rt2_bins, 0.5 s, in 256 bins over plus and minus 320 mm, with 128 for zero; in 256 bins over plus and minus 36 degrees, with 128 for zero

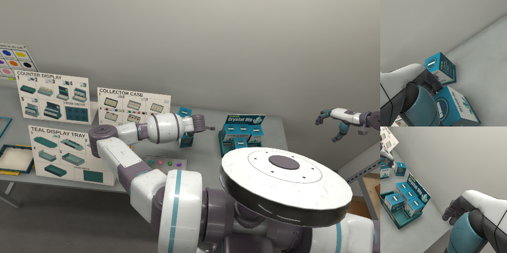R 502 -475 413, 0 1 -100, 87 50 0, 84, tips 22 6 153, 29 110 155, 6 110 155. L 602 182 97, -13 15 -98, -96 -27 8, 72, tips 21 -12 153, 30 -104 155, 6 -104 154. Base. Camera -183 210 1269, 58 -3 -81, 8 -99 9

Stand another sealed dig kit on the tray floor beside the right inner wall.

0 128 128 128 128 128 128 74 128 128 128 128 128 128 128 128 128 128 128 153 128 128 128 133 128 128 128 128 128 128 128 128 128 128 128 128
